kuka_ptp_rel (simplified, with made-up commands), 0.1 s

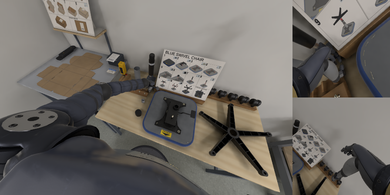R joints 63 86 -33 110 94 -62 5, 510 -386 534, 33 12 -94, 88 32 35, 94, tips 15 -8 124, 21 101 125, 4 101 125, -13 102 122, -27 99 105. L joints 50 23 -78 52 35 -33 44, 658 182 -4, 0 0 -100, -99 11 0, 3, tips 18 -33 107, 19 -59 108, 6 -43 65, -10 -41 58, -22 -41 53. Torso joints 729. Base. Head 21 57. Camera 116 25 727, 51 20 -84, 36 -93 0

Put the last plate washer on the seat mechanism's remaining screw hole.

R: GRIP(94.0)
L: PTP_REL {A1 -0.02, A2 1.03, A3 0.31, A4 2.33, A5 -0.68, A6 -1.29, A7 0.80}
L: GRIP(0.0)
